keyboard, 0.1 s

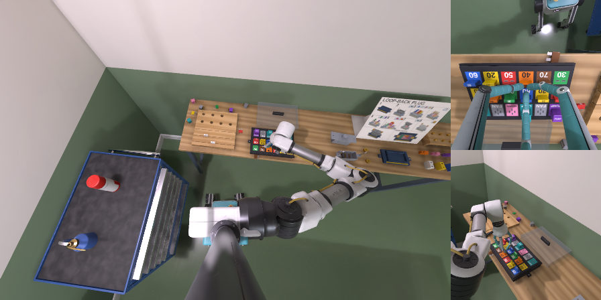R 294 1021 426, 2 99 14, -80 -7 60, 10, tips 0 -12 198, 8 5 198, -11 7 200. Base. Camera 1092, 0 93 36, 100 0 0

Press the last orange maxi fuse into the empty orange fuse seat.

> z5 index 1 1 1
